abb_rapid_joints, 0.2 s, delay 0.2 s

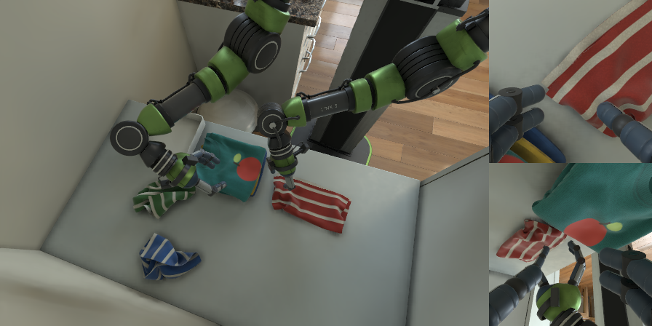R joints 25 30 62 56 -106 128, 545 -304 182, -42 46 -78, -65 -75 -9, 50, tips 0 -34 145, 12 33 147, -12 33 147. L joints -55 27 53 -42 -94 -71, 439 -152 54, 4 5 -100, 62 78 7, 46, tips 0 32 146, 12 -31 146, -12 -31 147. Torso joints 768. Base. Camera 709 -109 831, -32 -20 -93, -43 90 -5
T_ROB_R: MoveAbsJ [24.8,29.8,61.5,55.8,-105.8,128.0], vmax, fine, tool0;
T_ROB_R: g_MoveTo 50.5;
T_ROB_R: Set_thumb [0.0,-34.4,145.4];
T_ROB_R: Set_index [11.5,33.4,146.7];
T_ROB_R: Set_middle [-11.5,33.0,146.5];
T_ROB_L: MoveAbsJ [-55.4,26.6,53.0,-41.9,-93.7,-70.5], vmax, fine, tool0;
T_ROB_L: g_MoveTo 46.0;
T_ROB_L: Set_thumb [0.0,32.3,145.5];
T_ROB_L: Set_index [11.5,-30.7,146.5];
T_ROB_L: Set_middle [-11.5,-30.9,146.9];
Set_torso [768.0];
Set_base [0.0,0.0,0.0];

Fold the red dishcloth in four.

T_ROB_R: MoveAbsJ [24.8,30.0,61.3,55.7,-105.8,127.8], vmax, fine, tool0;
T_ROB_R: g_MoveTo 50.3;
T_ROB_R: Set_thumb [0.0,-34.6,145.4];
T_ROB_R: Set_index [11.5,32.5,146.2];
T_ROB_R: Set_middle [-11.5,32.1,146.1];
T_ROB_L: MoveAbsJ [-55.7,27.7,50.2,-41.4,-93.7,-68.0], vmax, fine, tool0;
T_ROB_L: g_MoveTo 45.3;
T_ROB_L: Set_thumb [0.0,31.3,145.5];
T_ROB_L: Set_index [11.5,-30.8,146.4];
T_ROB_L: Set_middle [-11.5,-30.7,146.4];
Set_base [0.2,0.0,0.0];
